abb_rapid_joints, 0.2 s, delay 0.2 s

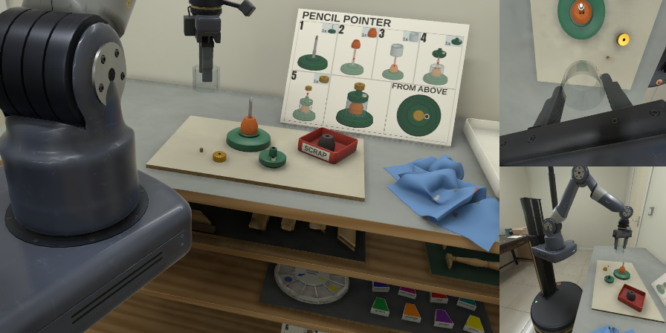R joints -21 43 78 0 59 -114, 524 181 168, -1 0 -100, -71 -71 1, 56. Torso joints 503. Base. Camera -215 -417 451, 74 47 -47, 56 -83 5
MoveAbsJ [-21.2,43.4,78.2,0.0,58.8,-114.0], vmax, fine, tool0;
g_MoveTo 56.3;
Set_torso [503.0];
Set_base [0.0,0.0,0.0];

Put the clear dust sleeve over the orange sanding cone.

MoveAbsJ [-14.7,43.4,74.6,0.0,62.5,-120.4], vmax, fine, tool0;
g_MoveTo 51.4;
Set_base [0.1,0.0,0.0];
